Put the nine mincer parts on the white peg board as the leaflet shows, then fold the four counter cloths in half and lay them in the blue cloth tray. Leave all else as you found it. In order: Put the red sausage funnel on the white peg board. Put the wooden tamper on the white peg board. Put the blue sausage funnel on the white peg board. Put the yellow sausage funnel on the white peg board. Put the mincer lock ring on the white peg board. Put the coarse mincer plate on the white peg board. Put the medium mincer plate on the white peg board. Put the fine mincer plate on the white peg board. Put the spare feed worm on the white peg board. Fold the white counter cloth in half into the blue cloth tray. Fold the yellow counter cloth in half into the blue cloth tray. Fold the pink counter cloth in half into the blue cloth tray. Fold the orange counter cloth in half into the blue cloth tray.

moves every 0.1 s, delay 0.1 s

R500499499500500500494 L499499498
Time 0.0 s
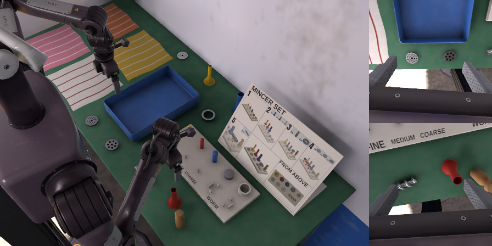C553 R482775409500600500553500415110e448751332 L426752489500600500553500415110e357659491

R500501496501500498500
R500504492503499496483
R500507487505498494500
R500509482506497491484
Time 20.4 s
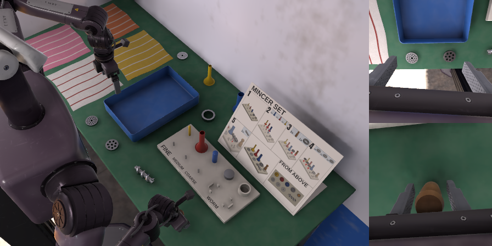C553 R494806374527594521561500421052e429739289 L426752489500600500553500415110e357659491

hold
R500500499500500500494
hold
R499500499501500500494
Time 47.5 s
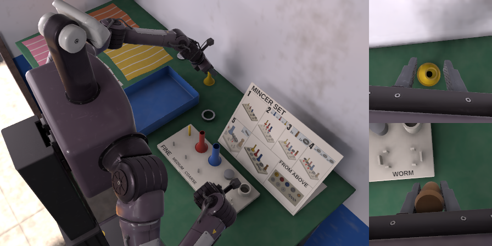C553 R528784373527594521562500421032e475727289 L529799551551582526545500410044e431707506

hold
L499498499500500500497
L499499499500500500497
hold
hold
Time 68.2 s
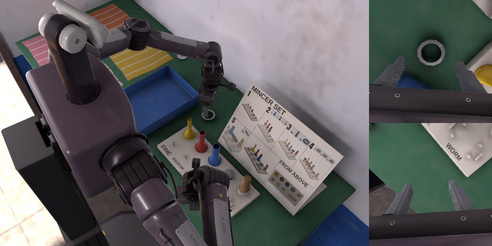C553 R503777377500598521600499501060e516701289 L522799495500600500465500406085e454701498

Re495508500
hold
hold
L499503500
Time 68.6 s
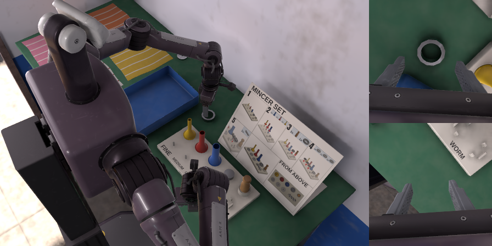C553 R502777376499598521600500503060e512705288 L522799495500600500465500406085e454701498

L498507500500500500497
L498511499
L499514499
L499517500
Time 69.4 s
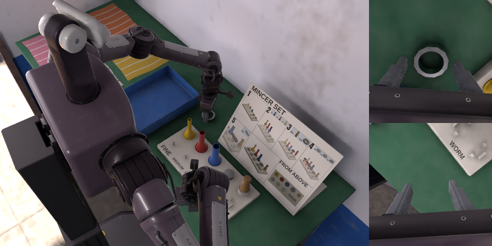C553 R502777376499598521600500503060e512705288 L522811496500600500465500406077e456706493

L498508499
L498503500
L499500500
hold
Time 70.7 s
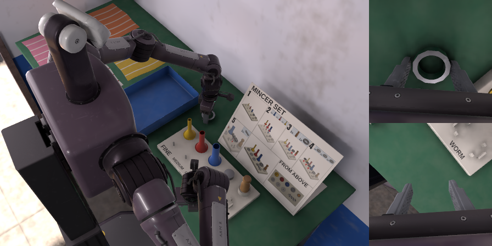C553 R502777376499598521600500503060e512705288 L522814496500600500465500406065e457708491

hold
L499499500500500500494
hold
L499499500500500500494
hold
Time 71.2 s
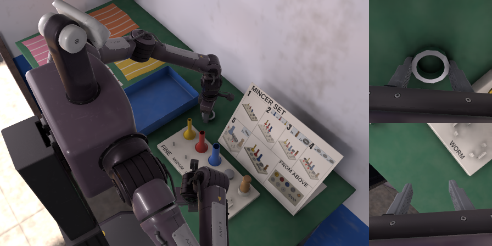C553 R502777376499598521600500503060e512705288 L522814495500600500465500406058e457708491

hold
L498492498
L497483497
L496474497
L495467496
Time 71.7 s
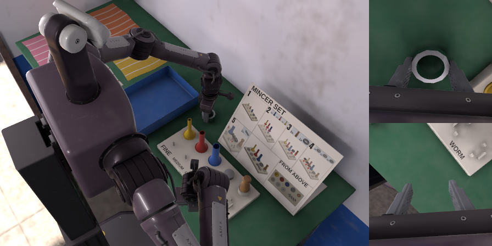C553 R503777376499598521600500503060e512705288 L522810495500600500465500406058e456707493

L496461495e494481514
L495457495
L495455494
L496455492e498474509
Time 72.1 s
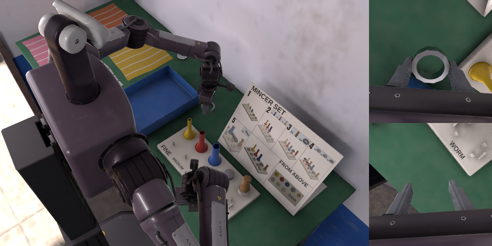C553 R502777376499598521600500503060e512705288 L520794493500600500465500406058e451699500

L499460483e508466504
L502468473e514467498
L506481464e519474491
L509492458e526480484
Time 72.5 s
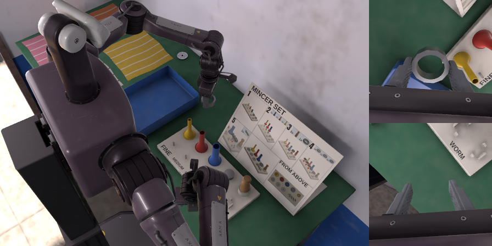C553 R502777376500598521600500503060e512705288 L520777486500600500465500406058e452686503

R499500499 L511497456e526483480
L511498457e526488478
L510498457e525490476
L509498457e523494475
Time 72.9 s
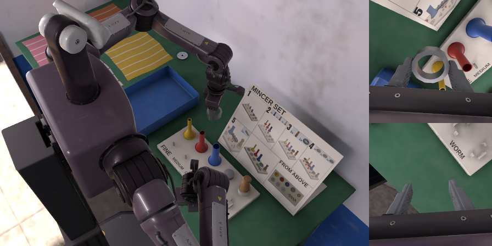C553 R502777376499598521600500503060e512705288 L526775467500600500465500406058e463678495

L509498457
L510498457
L510498457
L510498457
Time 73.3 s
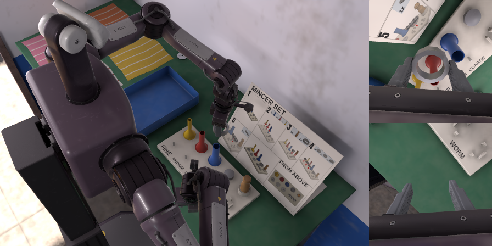C553 R502777376499598521600500503060e512705288 L531774447500600500465500406058e473678484

L510499456
L509501458
L508511463
L507523470
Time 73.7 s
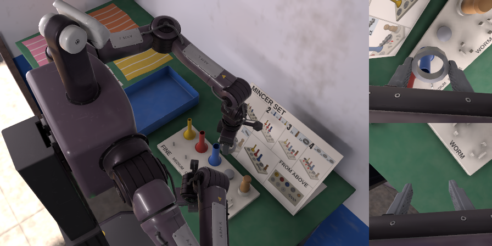C553 R502777376499598521600500503060e512705288 L536774428499600500465500406058e481680470

L503534483
L500540495
L499539500
L498534501
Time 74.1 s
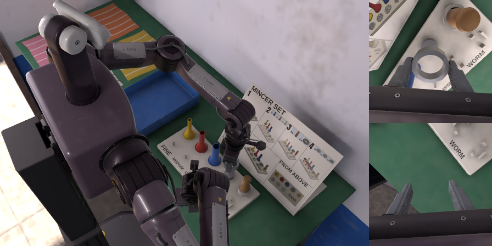C553 R502777375499598521600500503060e512706289 L539789419499600500465500406058e484690459

L498526500
L498518500
L498509500
L499502501
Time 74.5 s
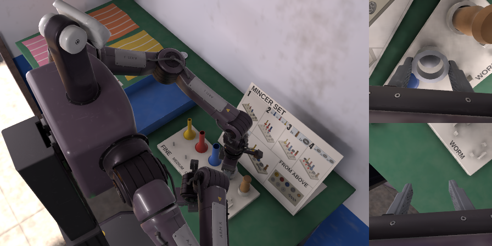C553 R502777376499598521600500503060e512705289 L538801419500600500465500406058e483697454

hold
hold
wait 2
L498498501
L497498501
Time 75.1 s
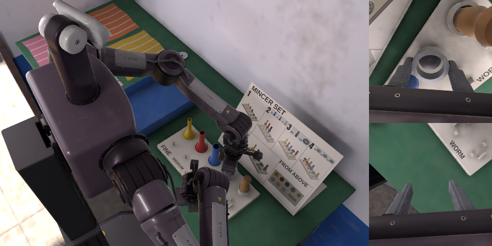C553 R502777376499598521600500503060e512705289 L539802419500600500465500406058e483698454

hold
hold
hold
L499500500
L499501500
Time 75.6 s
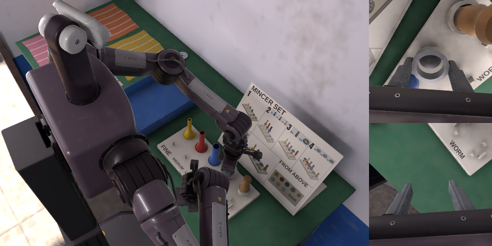C553 R502777376499598521600500503060e512705289 L538802419500600500465500406058e483697454

L499502501
L499502501
L499503501
L499504501
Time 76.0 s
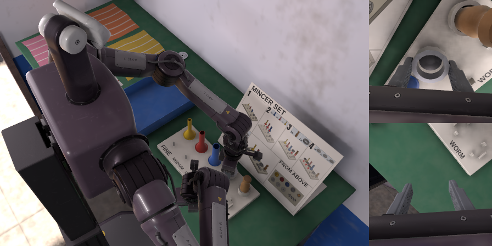C553 R502777376499598521600500503060e512705288 L539803419500600500465500406058e483698453

L499504500
L498504500
L498505500
L498505500
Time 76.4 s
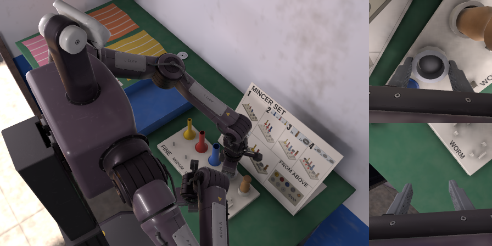C553 R502777376499598521600500503060e512705289 L539805420500600500465500406058e483700452

L498504500
L498504501
L498504501
L499503501
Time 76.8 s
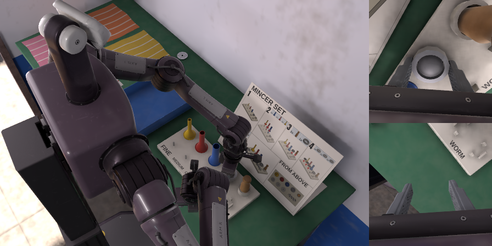C553 R502777376499598521600500503060e512705289 L539808420500600500465500406058e482701450

L499502500
L498501500
hold
hold
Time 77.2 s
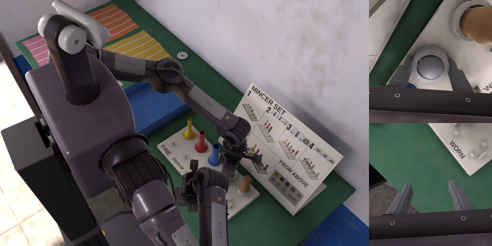C553 R502777376499598521600500503060e512705289 L539809420500600500465500406058e482702449

L499499500
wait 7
L498499500500500500515
hold
hold
hold
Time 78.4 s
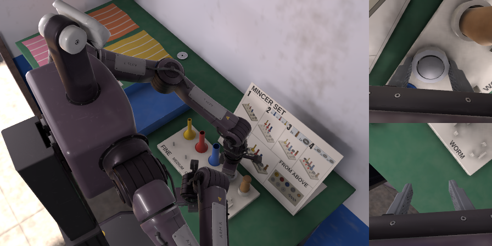C553 R502777376499598521600500503060e512705289 L539809419500600500465500406058e482702449

L498499501
hold
hold
hold
L498492500
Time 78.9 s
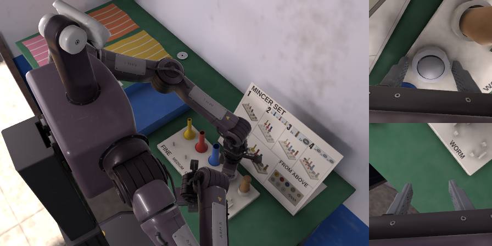C553 R502777376499598521600500503060e512705289 L539809420500600500465500406073e482702449

L497484500
L497476500
L497469501
L497461500
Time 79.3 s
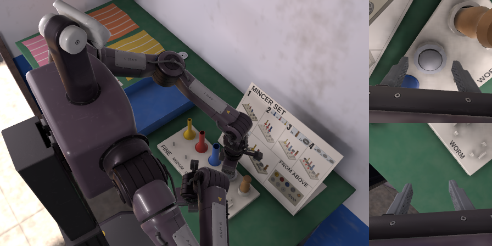C553 R502777376499598521600500503060e512705289 L539801419500600500465500406073e483698453

L497457500
L494456501500500500500
L488459503e499470518
L476470507500497500500e497470523
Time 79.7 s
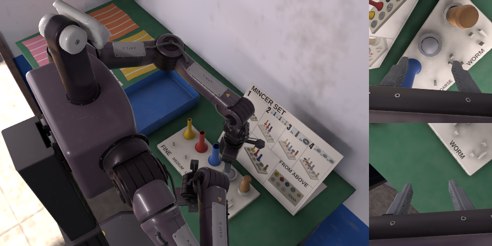C553 R502777376499598521600500503060e512705288 L537782419500600500465500406073e483689462

L464484511500495500503e490477530
L457494513500494500500e488489531
L456499513500494501505e485496529
L456502513499494501500
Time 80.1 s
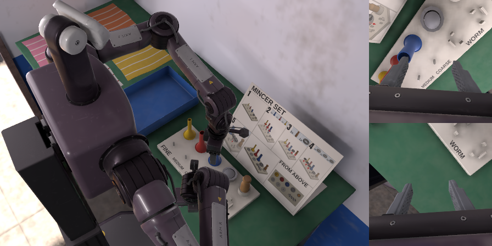C553 R502777376499598521600500503060e512706289 L522776424501600501472501404078e479678475

L457502513499494500500
L456503513500495500500
L456502513500495501500
L456503514500495501500
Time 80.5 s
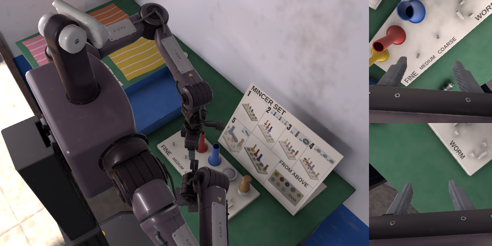C553 R502777376499598521600500503060e512705288 L503777430501600500481500402078e470680488

L457504514500495500503e479501522
L457506514500495500500e479502519
L458507514500495500500e478503518
L458507514500495500500
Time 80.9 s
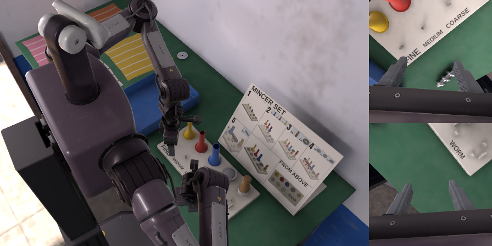C553 R502777376499598521600500503060e512705288 L484779436501600500489500401078e461681498

L458507515500495501500
L457508515500495501500
L457508515500495500500
L458508514500495500500
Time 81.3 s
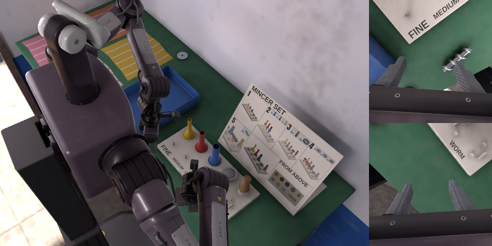C553 R502777376499598521600500503060e512705288 L465783442500600500497500400081e448683506

L458508514500495500500
L458508514500495500500e442516515
L458508514500495500500e428518512
L457509515500495500500e423508505
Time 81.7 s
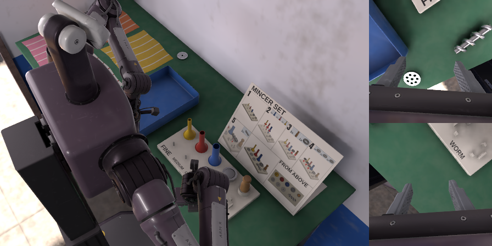C553 R502777376499598521600500503060e512705288 L447787448500600500505500400081e428688513

L458511515500495500500e422497498
L461516513500496500500e424493491
L466521512e436491485
L472524512e456490487
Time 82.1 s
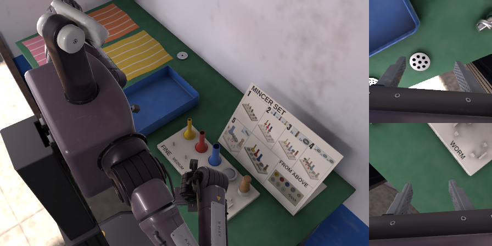C553 R502777376500598521600500503060e512705288 L429793454500600499511499401081e393689512

L479524510
L485520507
L489514505
L494507502
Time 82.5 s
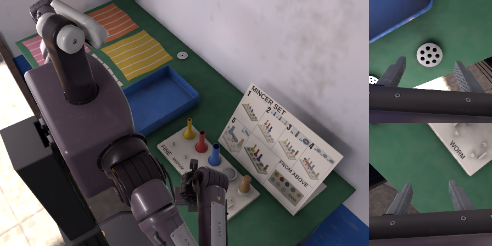C553 R502777376499598520600500503060e512705289 L420803458500600500511500401081e381686508

hold
hold
hold
L499500499501499500500
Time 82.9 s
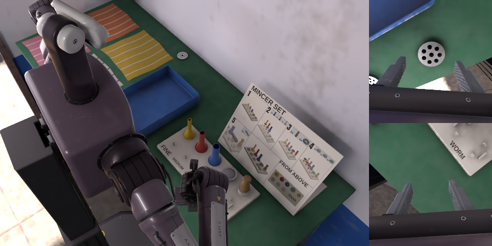C553 R502777376500598521600500503060e512705289 L419804459500600500511500401081e380686508

hold
L500501499500500500497
L500505499
L500509499500500500495
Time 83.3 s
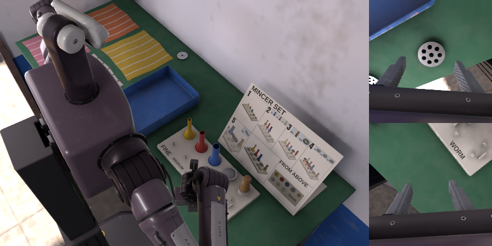C553 R502777376500598520600500503060e512705289 L420804459500600500512500401081e380686508

L500513499
L500515499500500500495e506511501
L499515500e506511500
L499513499
